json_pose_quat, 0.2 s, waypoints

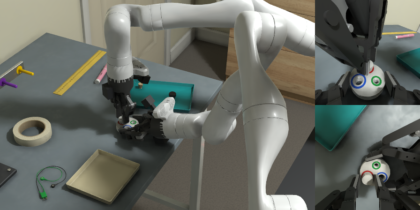R 653 27 850, 0 -1 -100, -91 42 0, 31. L 621 28 821, 93 -1 -37, -1 -100 0, 69. Camera -96 1053 1813, 42 -69 -59, -85 -52 0
{"right": {"position": [0.653, 0.027, 0.850], "rotation": [0.002, 0.540, -0.841, 0.002], "gripper": 0.031}, "left": {"position": [0.621, 0.028, 0.821], "rotation": [0.001, 0.827, -0.003, 0.563], "gripper": 0.069}}

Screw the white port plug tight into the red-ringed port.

{"right": {"position": [0.653, 0.026, 0.850], "rotation": [0.002, 0.619, -0.786, 0.002], "gripper": 0.038}, "left": {"rotation": [0.002, 0.826, -0.002, 0.563], "gripper": 0.060}}
